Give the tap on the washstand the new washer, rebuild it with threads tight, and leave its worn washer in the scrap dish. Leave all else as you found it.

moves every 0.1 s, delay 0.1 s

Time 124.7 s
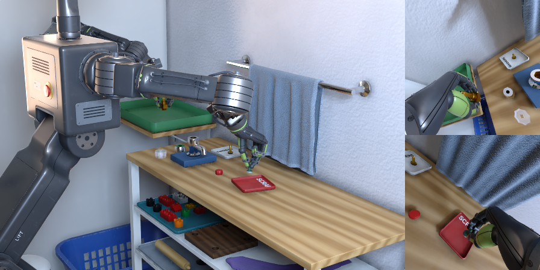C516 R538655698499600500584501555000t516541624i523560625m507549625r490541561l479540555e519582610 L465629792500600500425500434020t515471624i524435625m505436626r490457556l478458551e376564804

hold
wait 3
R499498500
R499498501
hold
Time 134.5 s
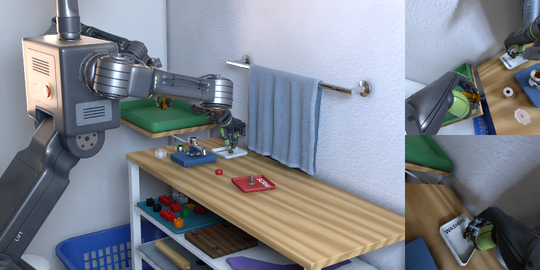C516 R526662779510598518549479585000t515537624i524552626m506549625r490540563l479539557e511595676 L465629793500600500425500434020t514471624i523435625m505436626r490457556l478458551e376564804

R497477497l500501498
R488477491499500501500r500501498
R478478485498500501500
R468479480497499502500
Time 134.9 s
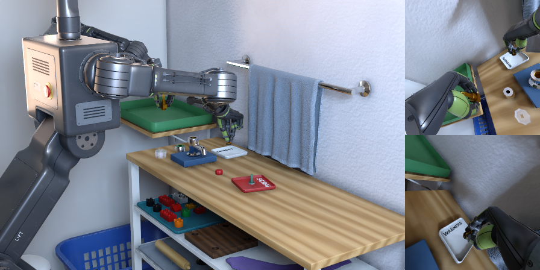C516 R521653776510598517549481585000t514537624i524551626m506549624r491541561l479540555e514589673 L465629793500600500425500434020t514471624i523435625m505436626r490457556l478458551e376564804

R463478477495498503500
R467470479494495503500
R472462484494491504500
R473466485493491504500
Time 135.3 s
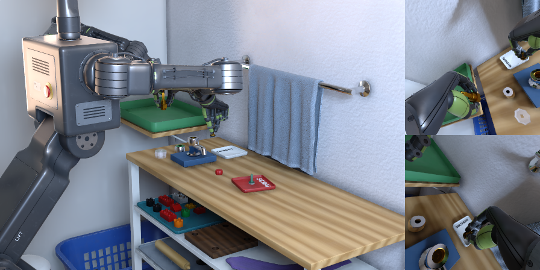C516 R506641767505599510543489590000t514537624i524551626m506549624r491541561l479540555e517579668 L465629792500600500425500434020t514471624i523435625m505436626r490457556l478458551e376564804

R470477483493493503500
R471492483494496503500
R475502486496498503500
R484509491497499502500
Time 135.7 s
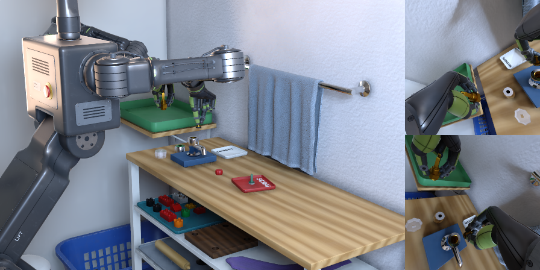C516 R494636760501600502537498593000t514537624i524551626m506549624r491541561l479540555e518574667 L465629793500600500425500434020t514471624i523435625m505436626r490457556l478458551e376564804

R492512496
R498508498
hold
hold
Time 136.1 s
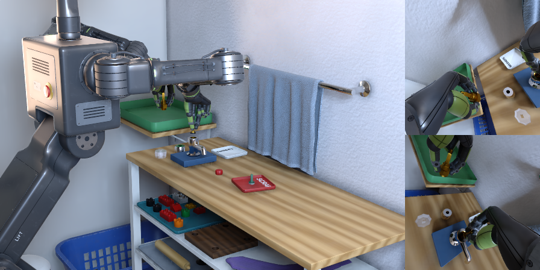C516 R493640759500600500537500593000t514537624i524551626m506549624r491541561l479540555e518576668 L465629792500600500425500434020t514471624i523435625m505436626r490457556l478458551e376564804

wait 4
R500502500
R500505502
R500508501
R500510500
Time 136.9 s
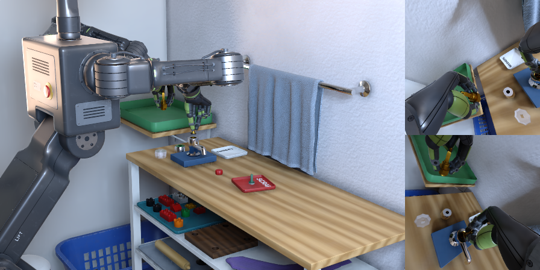C516 R493642760500600500537500593000t514537624i524551626m506549624r491541561l479540555e517577669 L465629792500600500425500434020t514471624i523435625m505436626r490457556l478458551e376564804

R499511499e498505504
R499511498e499503502
R500508499e499504502
R500506498
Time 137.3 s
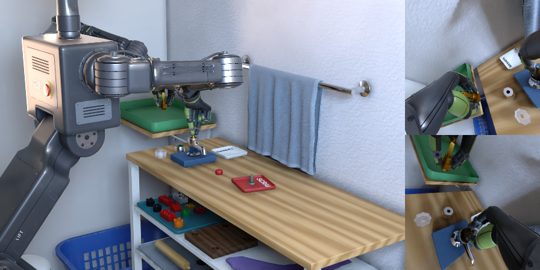C516 R493647760500600500537500593000t514537624i524551626m506549624r491541561l479540555e517579669 L465629793500600500425500434020t514471624i523435625m505436626r490457556l478458551e376564804

hold
R500501498
hold
hold
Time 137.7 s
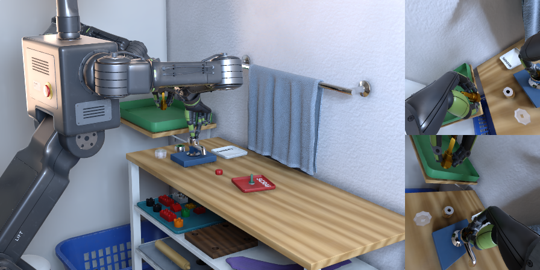C516 R493647760500600501537500593000t514537624i524551626m506548624r491541561l479540555e517579669 L465629792500600500425500434020t514471624i523435625m505436626r490457556l478458551e376564804

Rt501500500i500502500m500504501
Rt500483502i503519503m501522504r499500502l500500501
Rt501464501i501541502m501540503r500498503l500499503
R500501498499501500500t501459500i500545500m501541501r500498503
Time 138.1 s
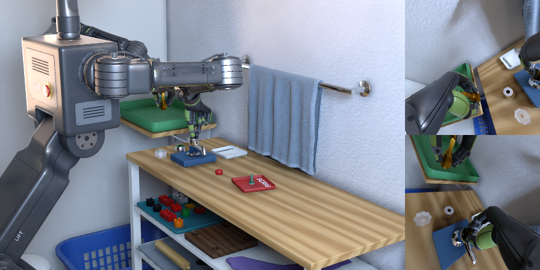C516 R493647760500600501537499593015t514529625i525558627m507560626r490541562l478540556e517579669 L465629792500600500425500434020t514471624i523435625m505436626r490457556l478458551e376564804

Rt501472498i498533497m499532498r500500502l501499503
Ri498514497m499517497r500500502l500500502 Lt502482494
Rt500496499m499507498l500500501
Rr500500501
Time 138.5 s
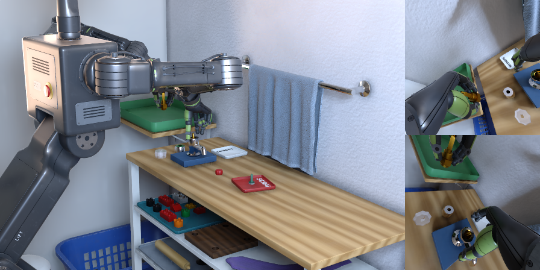C516 R493648760500600500537500593091t515494624i524600626m506600626r490540565l479539559e517579670 L465629793500600500425500434020t514471624i523435625m505436625r490457556l478458551e376564804

hold
hold
R499495499
R499488499
R499480497
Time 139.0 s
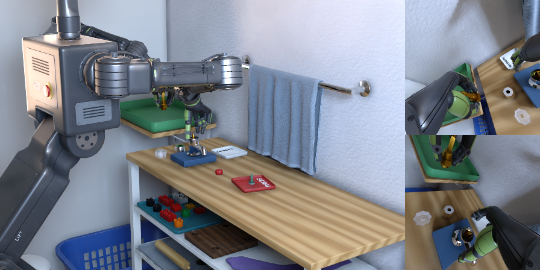C516 R493647760500600500537500593093t515493624i524601625m506600625r490540566l478539560e517578669 L465629793500600500425500434020t515471624i523435625m505437625r490457556l478458551e376564804

R498473494
R494476483
R487485468501499500500
R482495455 L502499495501497500500
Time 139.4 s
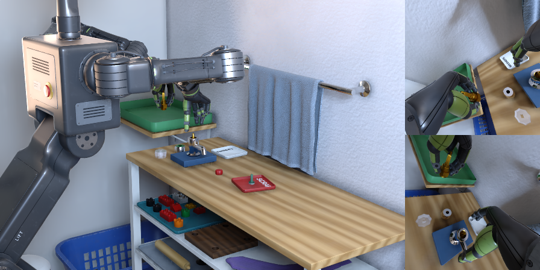C516 R491637755500600500537500593093t515493624i524601625m506601625r490540566l478539560e519573664 L465629793500600500425500434020t515471624i523435625m505437625r490457556l478458551e376564804

R480501449501500499500 L506499490501491500500
R482512455502500499500 L511499485500485500500e532492498
R487527469 L515499480500479500500
R493536484501499500500 L519499475500473500500
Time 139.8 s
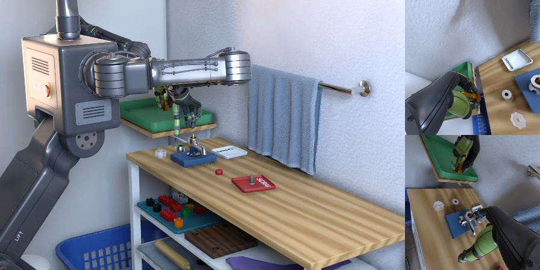C516 R484640736502600503537496593093t515493624i524601625m506601625r490540566l478539560e522577653 L468629788500600500437500422020t515471624i523435625m505437625r490457556l478458551e389561803

R498536495 L523501470500467500500
R500530500501500500500 L527501465500462500500e575498473
R500522501 L529500461500459500500
R500513500 L529499460501458500500e570502456
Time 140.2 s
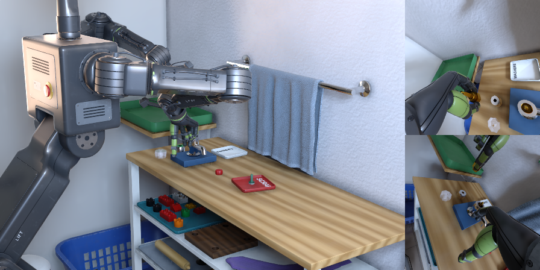C516 R483655735501600504536496593093t515493624i524601625m506601625r490540566l478539560e521587653 L479630775500600500484500401020t515471624i523435625m505437625r490457556l478458551e420561792

L526500462501460500500e560492450
R499500499 L523501468500466499500e546496455
L519504475500472499500e533508465
L511509484500481500500e521513477
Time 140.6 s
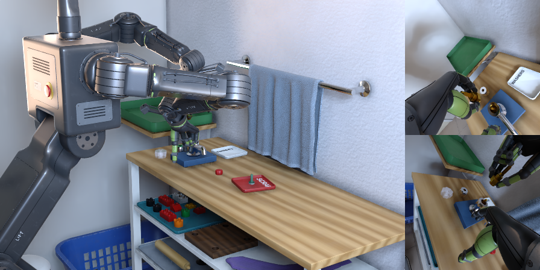C516 R483657735501600505536495593093t515493624i524601625m506601625r490540566l478539560e521588653 L490631760500600500539500408020t515471624i523435625m505437625r490457556l478458551e441561774

R499499501 L504512493500492499500
L500510499
L499504501t500482494
L499500500500500500500
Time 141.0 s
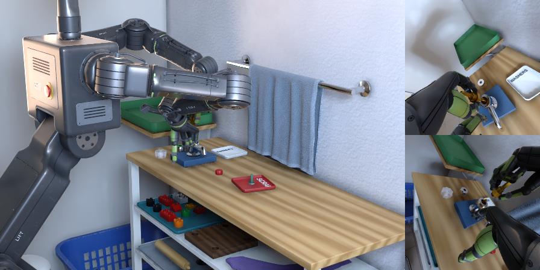C516 R483658735501600505536495593093t515493624i524601625m506601625r490540566l478539560e521588653 L493636757500600500550500413020t515471624i523435625m505437625r490457556l478458551e443565771

hold
hold
hold
hold
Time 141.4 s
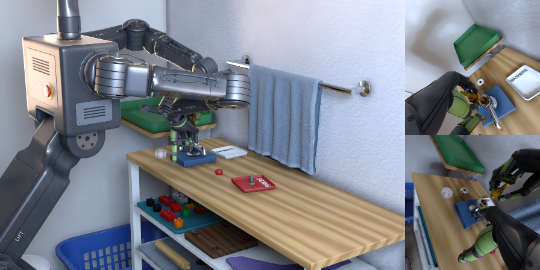C516 R483657735501600505536495593093t515493624i524601625m506601625r490540566l478539560e521588653 L493636757500600500550500413020t514471624i523435625m505436625r490457556l478458551e443565771

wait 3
R499499501 L498498501
hold
L498499501
hold
hold
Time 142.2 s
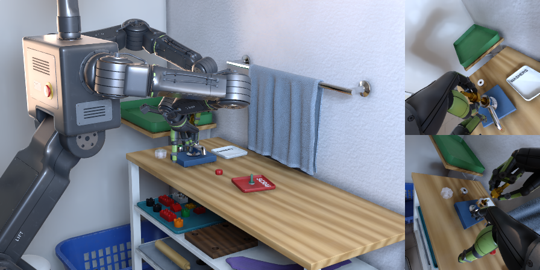C516 R483657735501600505536495593093t515493624i524601625m506601625r490540566l478539560e521588653 L492636757500600500550500413020t514471624i523435625m505436625r490457556l478458551e443565771

R498502500 L499502500
R498505501 L499506501
R499508501 L499508501
R499510500 L500508501
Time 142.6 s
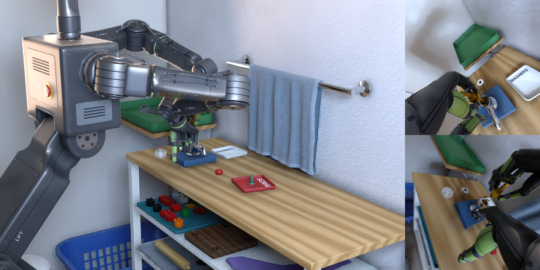C516 R483659735501600505536495593093t515493624i524601625m506601625r490540566l478539560e521590654 L492638758500600500550500413020t514471624i523435625m505436625r490457556l478458551e443566771

R499510500 L500509500
R499510500 L499509500
R498510499 L498508500
R499509499 L499507500
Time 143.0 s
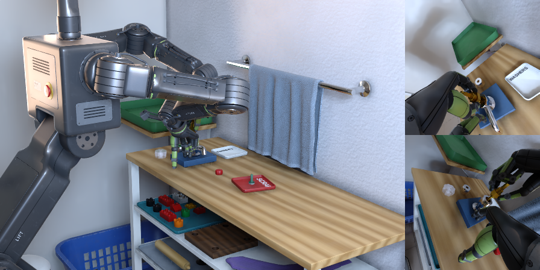C516 R483664736501600505536495593092t515493624i524601625m506600625r490540566l478539560e520593654 L493642758500600500550500413020t514471624i523435625m505436625r490457556l478458551e444569771

R499511499 L499507500
R499511499m501501502 L499507500
R499511498 L500505500
L500504501
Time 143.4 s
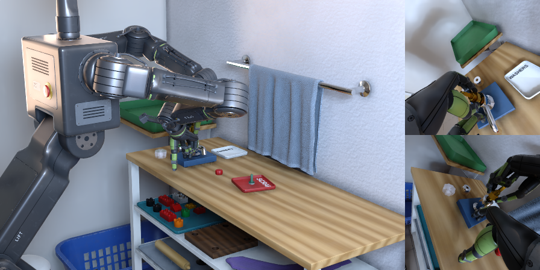C516 R483664736503600508536491593092t515493624i524600625m506599623r490540566l478539560e520594653 L492645758500600500550500413020t514471624i523435625m505436625r490457556l478458551e444571771

Rm501502503
R499510498496500502500
Rm501503503
Rm502503503
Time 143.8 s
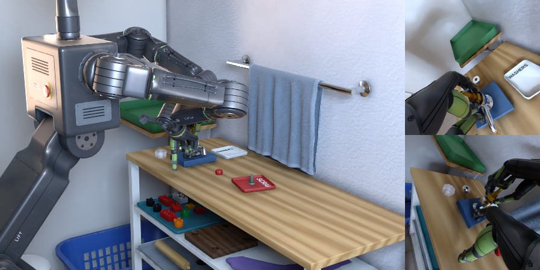C516 R483664736504600509536490593092t515493624i524600625m506599624r490540566l478539560e520594653 L492646758500600500550500413020t514471624i523435625m505436625r490457556l478458551e444572771

Rm502504503
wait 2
Rm501505502 L499499499499523500500e494488507
L499499499499547500500
L499499500500556500500
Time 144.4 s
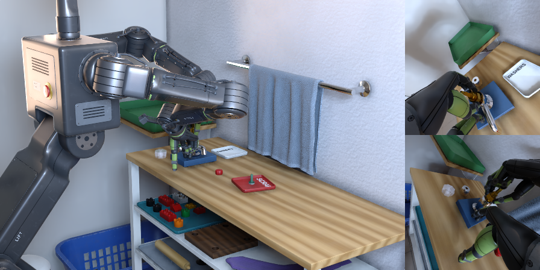C516 R483664736504599510536490593092t515493624i524600625m507599625r490540566l478539560e520595653 L492646758500600500529500404020t515470624i524435625m505436625r490457556l478458551e441567774

L499499500500556501500e473492529
L499499500500557501500
Rm501504502 L499500500499557500500
Rm501504502 L499500499499557500500e462489528
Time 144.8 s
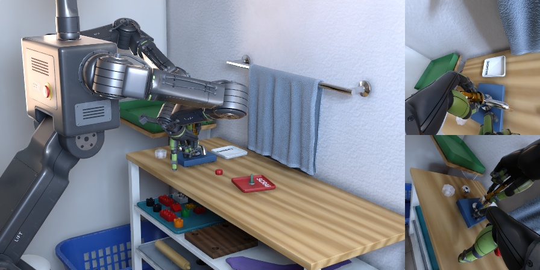C516 R483664736504599510536490593093t515493624i524600625m506600625r490540566l478539560e520595653 L492646758500600500448500414020t514470624i523435625m505436625r490457556l478458551e428564787

L498500499500556500500
L498500499500555500500e466490519
L498500499499553501500
L499500499499538500500m501512495
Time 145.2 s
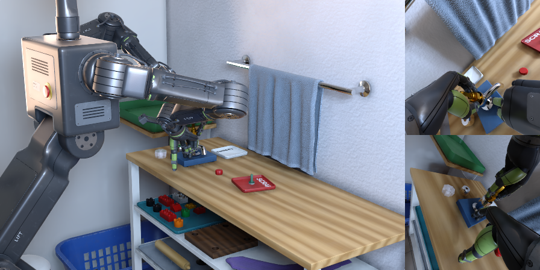C516 R483664736504599510536490593093t515493624i524600625m506601626r490540566l478539560e520595653 L492646759500600501402500480020t514470623i523435625m505435626r490457556l478458551e415559794

Rm501504501 L499499499499521500500
L499499499499511500500
L499500498499509500500
L499500498499510500500e506487493
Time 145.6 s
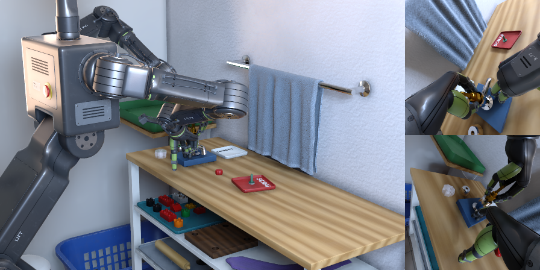C516 R483664736504599510536490593093t515493624i524600625m507601625r490540566l478539560e520595653 L492646759500600500401500511020t513470623i524435625m506435625r490457556l478458551e414555794

L499499498500510501500t503483495
L499500497500510501500
L499500498499509501500e511484487
Rm500503501 L498499498499509501500e510485487
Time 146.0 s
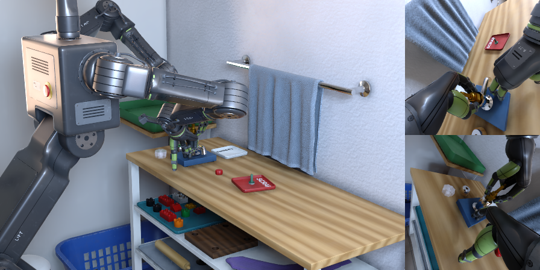C516 R483664736504599509536490593093t515493624i524600625m507601625r490540566l478539560e520595653 L492646759500600500403500526020t513471624i523436625m506436625r490457556l478458551e418548789

Rm500502501 L500499497500509500500e505496495
L501500497500509500500
L500500498500512500500t504481494
Rm500501502 L499500499500518501500e477553527
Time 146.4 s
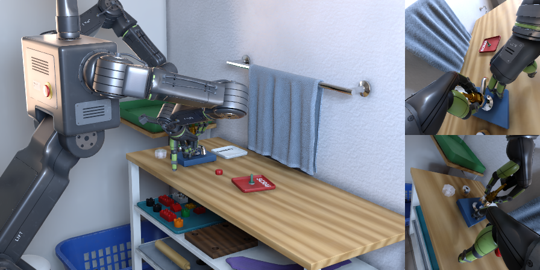C516 R483664736504599509536490593093t515493624i524600625m506602625r490540566l478539560e520595653 L492646759500600500408500539020t513472624i523437625m507437625r490457556l478458551e415554793

L499501499500524501500e481559521
L499501499499527501500e490552511
Re499501503 L499501498499529501500e498546503
Rm500500502 L499502497499539501500e509547495
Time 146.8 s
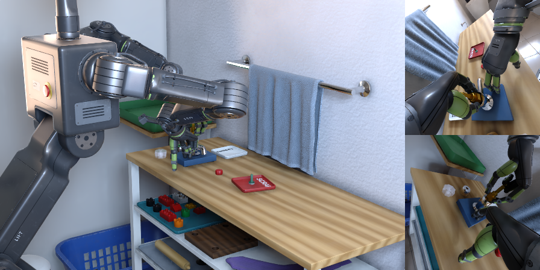C516 R483664736504599509536490593093t515493624i524601625m506602625r490540566l478539560e520595653 L492646759500600501428500569020t515472624i523437625m507437625r490457556l478458551e409576799

L499502498499549502500
L499502497499554502500
Rm500499502 L499502497500556502500
L498501497500557502500e547503465
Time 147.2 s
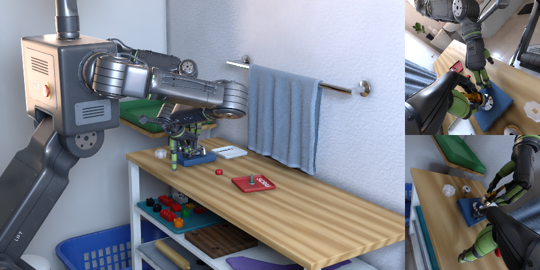C516 R483664736504599509536490593093t515493624i524600625m506602625r490540566l478539560e520595653 L493646759501600501491499600020t515472624i523437625m507438625r490457556l478458551e424586790

Rm500498503 L498501496499553502500e544496463
L498500496499533502500t502480494i499506498m499508496e527496475
L498500497499513501500
Rm500498502
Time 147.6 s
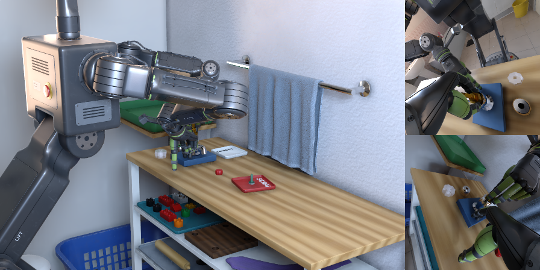C516 R483664737504599510536490593093t515493624i524600625m507602626r490540566l478539560e520595653 L493646759501600500549499587020t517473624i523437625m506439624r490457556l478458551e436585781

Rm500498502 Lt500478493m500507497
Lt500484495i499504499m500505498
Lt500494499i500501500m500502500
Rm500497502 Lt500501500i500499500m500499500
Lt500503500i500497500m500497500
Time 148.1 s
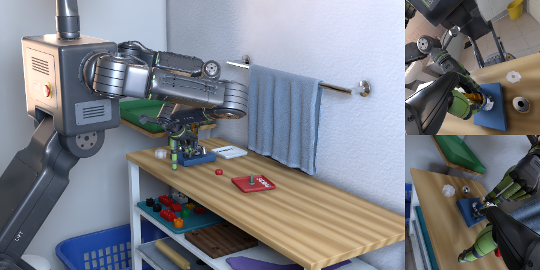C516 R483664737504599510536490593093t515493624i524600625m507601626r490540566l478539560e520595653 L492646759501600500551499586022t517475624i524437625m506438625r490457556l478458551e436585780

L499501498500500501500t500504500i500495500m500495500
Lt499506499i500491500m500490500r500502503l500500503
Rm500496501 Lt498505500m500491501r500501503l500501503
Lt498504500r500502507l501502506
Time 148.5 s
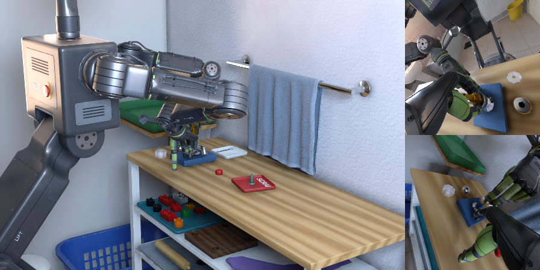C516 R483664737504599510536490593093t515493624i524600625m507602625r490540566l478539560e520595653 L492646758500600500551500586037t516481624i523428625m506429625r490458558l478459553e436585780

L499499500500496500500t499500500r500500504l500501503
L499499500500476500500t499498500i500499501r500500504l500500503
Rm499495502 L499500500500455500500r500500502l500500502e463498532
Rm499494503e500497505 L499499501500445499500r500500502
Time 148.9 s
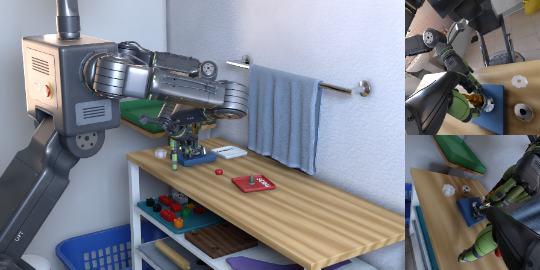C516 R483664737504599509536490593094t515493624i524601625m507602624r490540566l478539560e520595653 L492647758500600501519499598039t515481624i523426626m506427625r490459564l478460558e428585787

L499498501500444499500
Rm499493503 L499497501499447499500r500501501l501500501
L500498500499451498500r500501501
Rm500493502 L500498499499458498500e477476512
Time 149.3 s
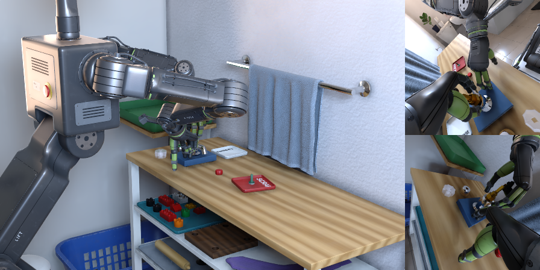C516 R483664737504599509536490593094t515493624i524601625m506602625r490540566l478539560e520594653 L492646759500600501444499583039t515480624i523426626m506427625r490459565l479460559e411581798

Rm500492502 L500498498499468499500r500500501l500501501
L500498499500473500500
Rm500491502 L501499500500475500500e501472498
L501499499500475499500
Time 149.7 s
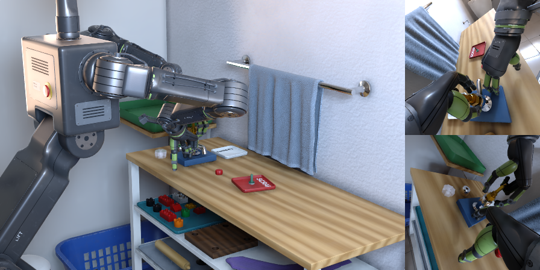C516 R483664737504599509536490593093t515493624i524601625m506602625r490540566l478539560e520594653 L492646758500600500414500551039t515480624i523426626m506427625r490459566l479461560e408569799

Rm500491503 L499499499500476500500e506473494
L499498499499477500500
L500499499499477500500
Rm500490502 L500500499500476500500
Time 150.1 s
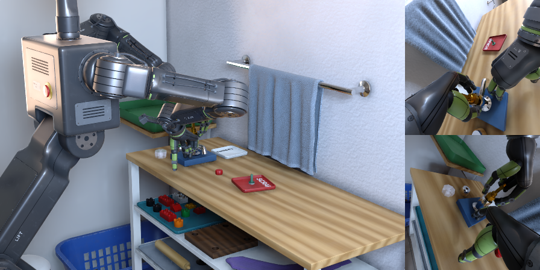C516 R483664737504599509536490593093t515493624i524601625m506602625r490540566l478539560e520594653 L492646758500600500402500518039t515480624i523426626m506427625r490459566l479461560e410564798

L500499500500474500500e505511499
Rm500489502 L501499500500464500500
L501499499500454500500
L501499499500447499500e531512485
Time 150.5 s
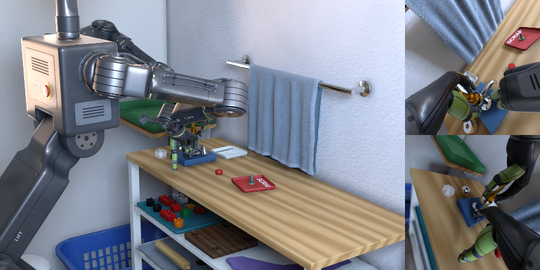C516 R483664737504599509536490593093t515493624i524601625m507602625r490540566l478539560e520594653 L492646758499600499406499466039t515480624i523426626m506427625r490459566l479461560e414570796

Rm499489502 L501499499501444499500
L501499499501443500500e542511473
L500500499500443501500e540512470
L500499499500442500500
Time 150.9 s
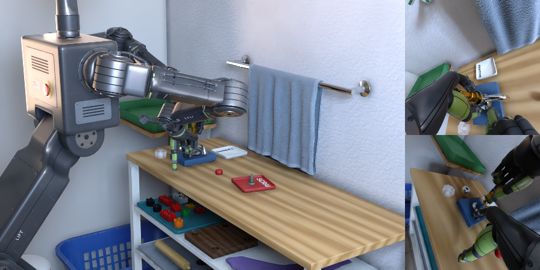C516 R483664737504599509536490593093t515493624i524601625m506601625r490540566l478539560e520593654 L493646759501600500462500407039t515480624i523426626m506427625r490459566l479461560e430574786

L499501498500444500500e531517470
L499499498500462501500
Rm500489502 L499499498500484501500
L499498500
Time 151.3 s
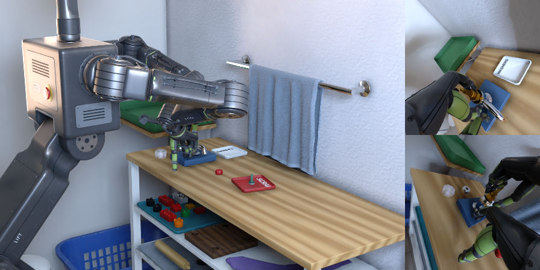C516 R483664737504599510536490593093t515493624i524601625m507602625r490540566l478539560e520594653 L492646758500600500517500402039t515480624i523426626m506427626r490459566l479461560e439579778

Rm499488502
Rm499488503
hold
Rm499488503 L500500500
hold
L501500500
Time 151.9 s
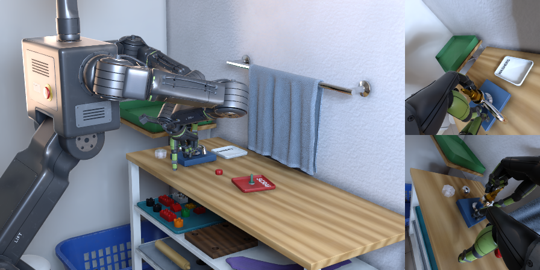C516 R483664737504599510536490593093t515493624i524601625m506601626r490540566l478539560e520594653 L492646758500600500517500402039t515480624i523426626m506427626r490459566l479461560e439579778

Rm500487502 L500500500
hold
hold
Rm499488501 Lt500495501i500506500m501505500
Lt500495501
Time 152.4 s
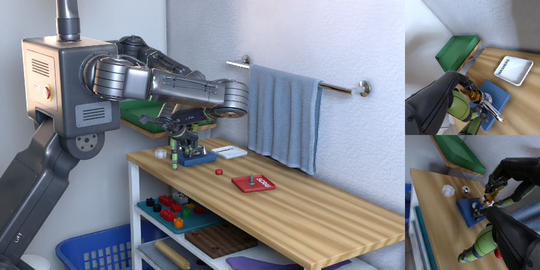C516 R483664737504599510536490593093t515493624i524601625m507600626r490540566l478539560e520594653 L493646758500600500517500402039t515480624i523426626m506427626r490459566l479461560e439579778

Lt500495500i500506500m500506500
Lt500494499i500501499m500500499
Lt500494499
Lt500495500
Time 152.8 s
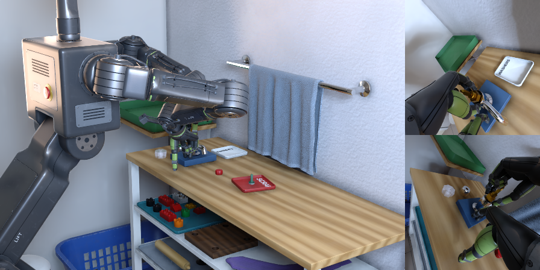C516 R483664737504599509536490593092t515493624i524601625m506600625r490540566l478539560e520594653 L492646758500600500517500402028t515473624i524431626m506430625r490459566l479461560e439579778

Rm500489502 Lt500497500
Lt500497500i500499500
Lt500496500
hold
Rm500490502 Lt500500499
Lt501495498i500503499m500503499r500500499l500500499
Lt501492497i499505499m500505499r500500497l501500497
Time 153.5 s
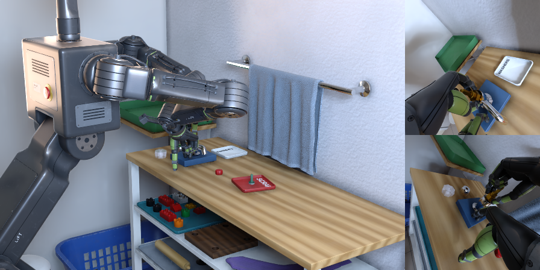C516 R483664737504599509536490593092t515493624i524601625m506600625r490540566l478539560e520594653 L492646758500600500517500402024t515468624i524429625m506429625r490459566l479461560e439579778

hold
L500499501500509500500t501491498i499504500m500505499r500500497l501499497
Rm499490503 L501499502500531500500t501489497i500505499m500505498r500500497l501499497
L501499503500549500500t502486496i500506499m500506498r500500497e475485525
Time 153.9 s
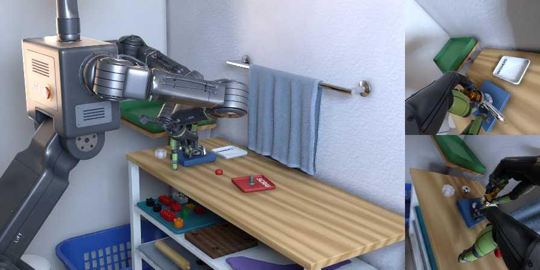C516 R483664737504599510536490593092t515493624i524601625m506600625r490540566l478539560e520594653 L492646758500600500497500400021t514467624i523431625m506431625r490460562l479460556e436578781

Rm499490503 L501499505500556500500t503484495i500506499m500507498r500500497l500500498
Rm500490502 L501499505500557500500t503481494i499506499m500507498r500500497l500500498e462485530
L502499504500558500500t503479493l500500498e459486528
L502500503500557500500t502479492i499506498r500499498l500499498e458489525
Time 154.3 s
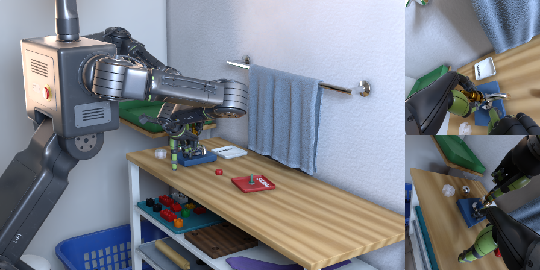C516 R483664737504599509536490593093t515493624i524601625m506601626r490540566l478539560e520594653 L492647759499600500424499435020t515468624i523433625m506433624r490460559l479460553e421572793

L501499502500554500500
Rm501489502 L502499502500550499500r499499498l500499499e473489512
L502500501499539499500t502480493r499499499l500499499e487484504
L502499501499529499500
